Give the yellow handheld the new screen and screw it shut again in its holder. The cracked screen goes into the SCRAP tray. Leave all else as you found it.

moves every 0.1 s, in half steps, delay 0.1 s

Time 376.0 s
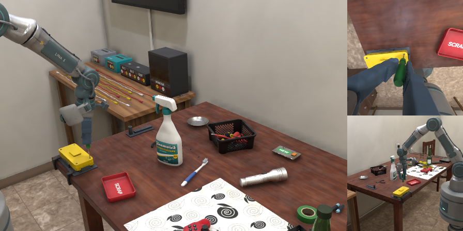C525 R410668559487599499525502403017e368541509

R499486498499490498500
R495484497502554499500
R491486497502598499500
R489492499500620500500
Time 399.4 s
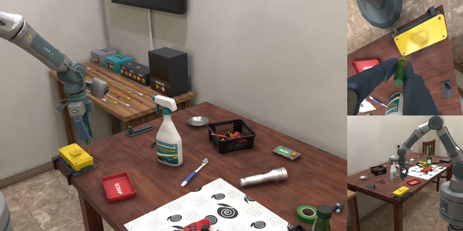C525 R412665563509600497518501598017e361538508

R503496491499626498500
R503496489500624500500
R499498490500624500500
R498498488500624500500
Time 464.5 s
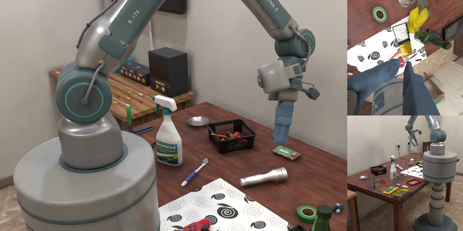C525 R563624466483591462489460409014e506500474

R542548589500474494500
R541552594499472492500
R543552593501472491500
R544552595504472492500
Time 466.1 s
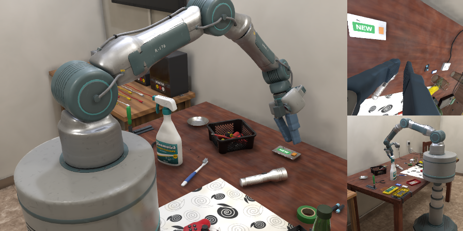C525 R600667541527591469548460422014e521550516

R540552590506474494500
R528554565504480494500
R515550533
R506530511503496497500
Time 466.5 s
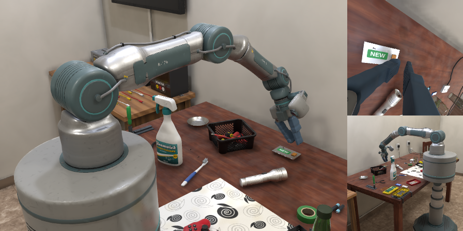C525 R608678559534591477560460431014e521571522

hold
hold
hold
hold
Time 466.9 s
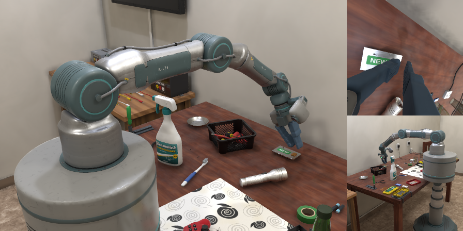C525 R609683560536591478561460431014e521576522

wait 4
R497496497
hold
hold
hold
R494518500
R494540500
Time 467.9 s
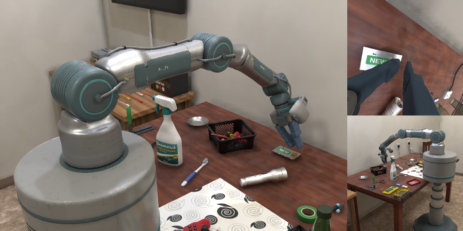C525 R609683560536591479560460431014e521576522

R494544500
R496526499
R496512499
R495510497
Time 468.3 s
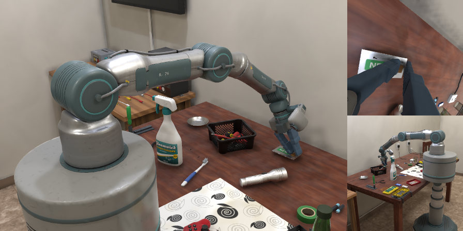C525 R609690561536591479560460431014e521584522

hold
R497506497
hold
hold
R499504496499500498497
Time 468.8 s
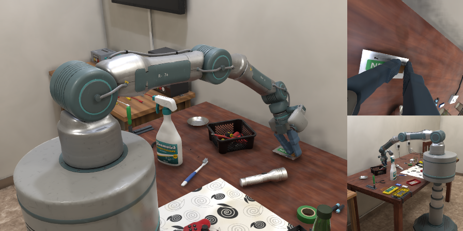C525 R609691561535591479561461431012e521585522

hold
hold
R497504497
R497504497499500498497
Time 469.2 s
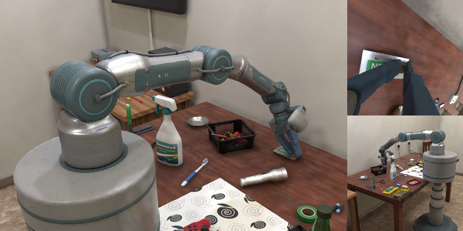C525 R609691561536591479561460431010e521585522

hold
hold
R497492497
R495480497
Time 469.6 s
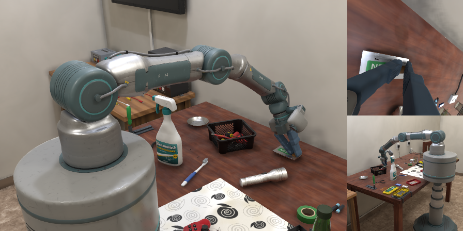C525 R609691561536591479560460431009e521586522

R497468497
R495464497
R495476497
hold
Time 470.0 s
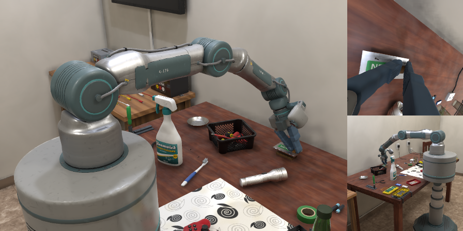C525 R609686560537591479560460431009e521580523

R497496499
hold
hold
hold
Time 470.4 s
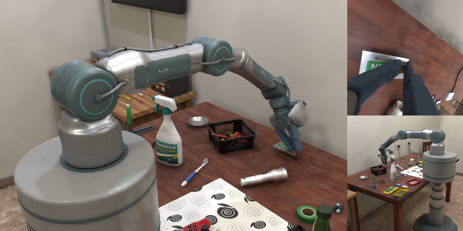C525 R609686561536591479560460431009e521579523

hold
R509492482494496494500
R523486467487492487500
R529484459482490483500
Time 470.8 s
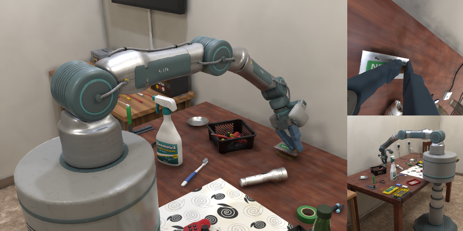C525 R610686559539589477560456434009e521579522

R526484464480490479500
R520486472480492477500
R515484480480494477500
R505484490480496479500
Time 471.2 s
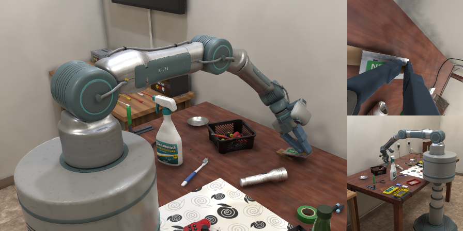C525 R616683552551581469558442443009e521578523

R495484497483498480500
R492486502486500482500
R490486503486500483500
R492486502487500485500
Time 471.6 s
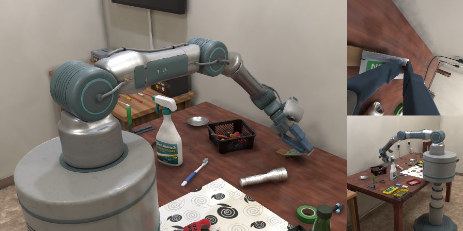C525 R616681552562567460549427452009e518580526

R492484502487500487500
R492486502490500489500
R492488502492500490500
R494490500494500494500
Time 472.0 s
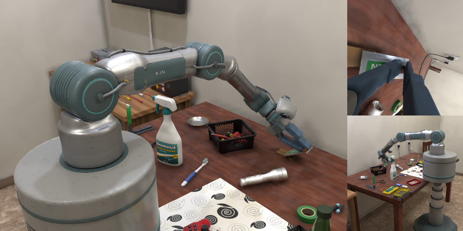C525 R615679553568558455542419459009e516584528

hold
hold
hold
R497496499
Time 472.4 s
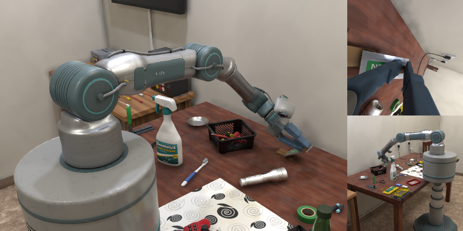C525 R615678553569556454541418460009e515585529

hold
hold
hold
hold
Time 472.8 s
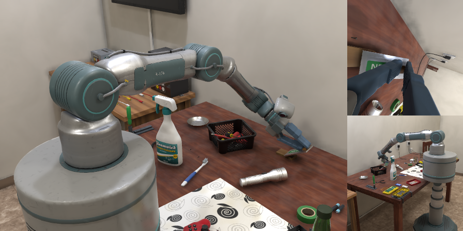C525 R615678553569556454541418460009e515585529

hold
hold
hold
hold
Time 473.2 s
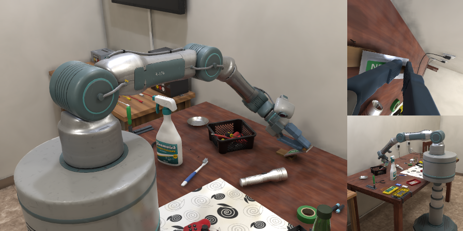C525 R615678553569556454541418460009e515585529

hold
R498494494512502511500
R499490492522504522500
R499486492528508529500
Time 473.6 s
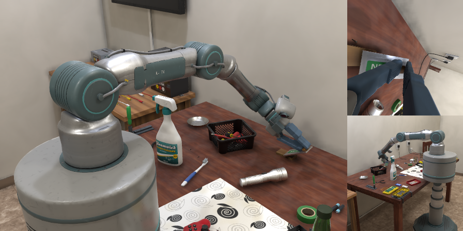C525 R615678553566561456544422456009e515584529

R492492494528512529500
R484496497528516529500
R481498500528520529500
R479498501530520526500
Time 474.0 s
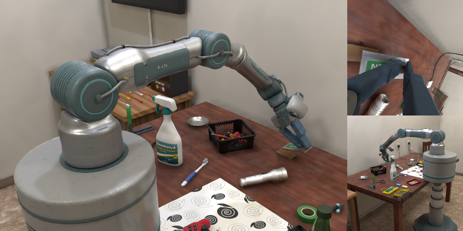C525 R614678552548581465553442438009e520574524

R479498501529520524500
R485496501520512515500
hold
hold
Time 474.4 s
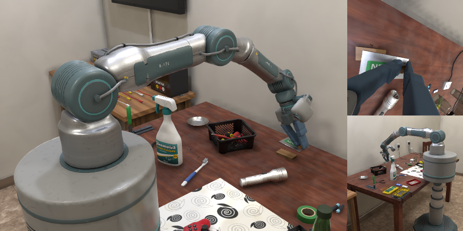C525 R611678552533591475552460425009e523570519

R495496497
hold
hold
R476474485500506500500
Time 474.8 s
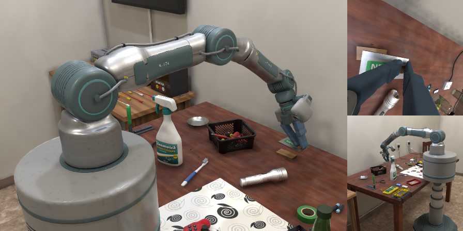C525 R611678552533591475553460425009e523570519

R455450471500510500500
R438424459500514500500
R430420454498516501500
R427418452498516501500
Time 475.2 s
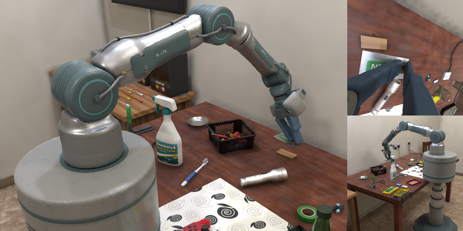C525 R604670547532591473548460422009e521555518

R427418452498516501500
R427416452500516500500
R427416452499518503500
R426418453499518503500
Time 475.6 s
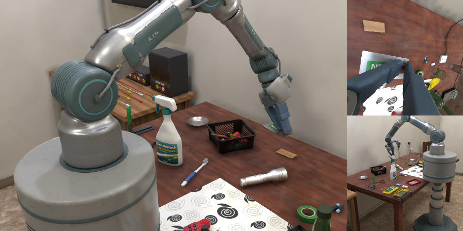C525 R588652537529591470538460417009e514532514

R427418452498518501500
R427418452498516501500
R427416452498516501500
R427418452499516503500
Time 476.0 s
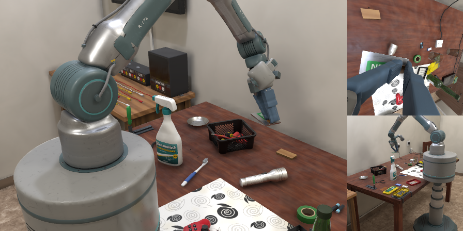C525 R574636527526591467529460413009e504514507

R427418452499518503500
R427418452498518501500
R428418454498516501500
R436428460498514501500
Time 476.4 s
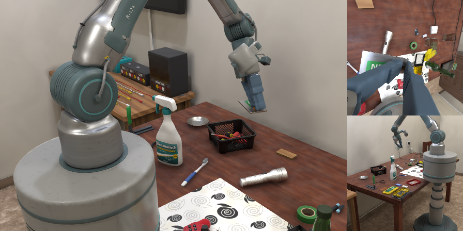C525 R561623519522591464520460411009e492499499

R450444468499512503500
R472468484
hold
hold
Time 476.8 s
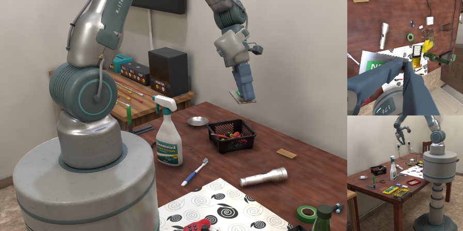C525 R551611513519591462513460409009e483491492

R497498499
hold
B499502501
B498508505
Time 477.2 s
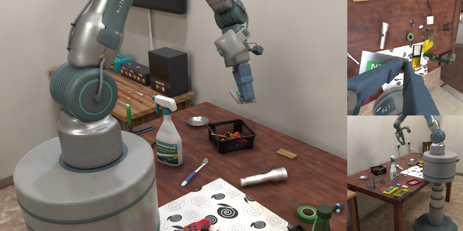C525 R551612513518591462513459410009e483491492

B496517511
B493527517
R492496502499500498500 B489536523
B487545529
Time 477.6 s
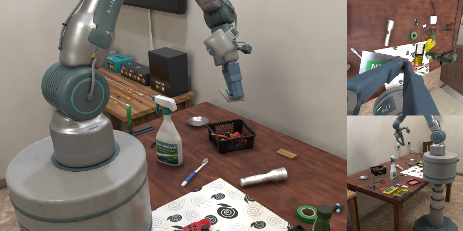C525 R542612519519591463516459410009e476491495

B485552534
B483558537
B481563540
R499496496 B480568543
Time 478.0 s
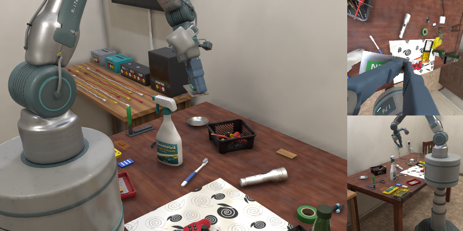C525 R513612534523590464525459412009e452491504

B479570546
B478571547
B478571546
B478571545
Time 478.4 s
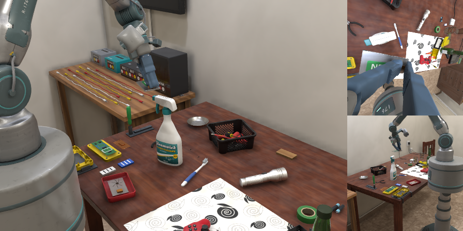C525 R473611550528590468536459416009e417491512

B479568543
B480564541
B483558538
B485552534
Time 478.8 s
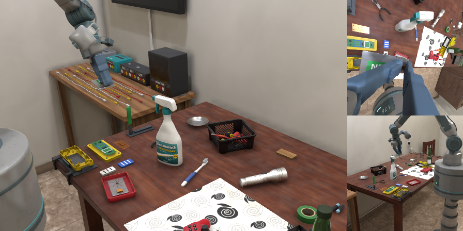C525 R433611561532590471545459421009e382491516

B487545529
B489537524
B492528518
B495518512
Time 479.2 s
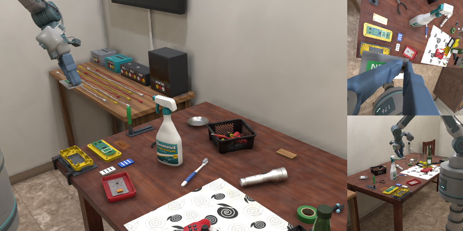C525 R407611565534590474552459425009e357491516

B498509506
hold
hold
hold
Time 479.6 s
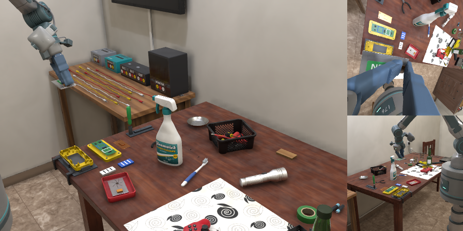C525 R402611566534590474553459426009e351491516

hold
hold
hold
hold
R497502499
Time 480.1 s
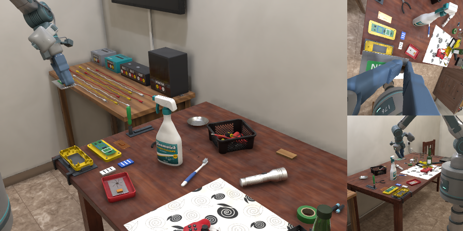C525 R402611566534590474553459426009e351491516

R497512499e501516504
R497524499e501530502
R499536496e500542500
R499542496e501546504
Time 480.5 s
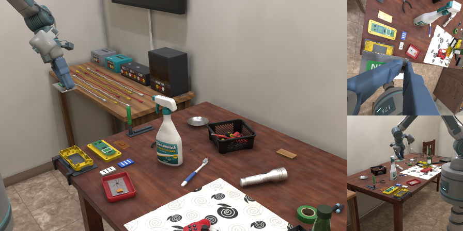C525 R402615566534590474553459426009e351494516

R499554496e503550510
R497550499e503550510
R497544499e502548506
R497538499e501544502
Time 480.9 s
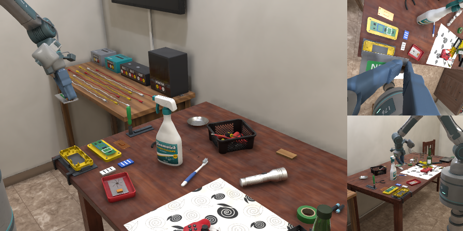C525 R402626565534590474553459426009e352503517

R497538499e501544502
R497540499e501546502
R497542499e501548502
R499542498e501548502
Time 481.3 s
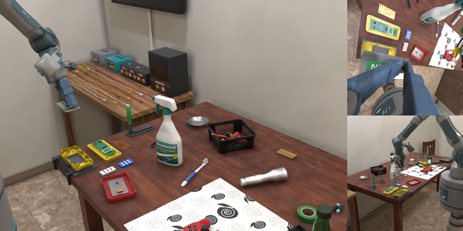C525 R402635566534590474553459426009e352512517

R499542498e501548502
R499544498e501548504
R497542499e501546504
R497540499e501544502
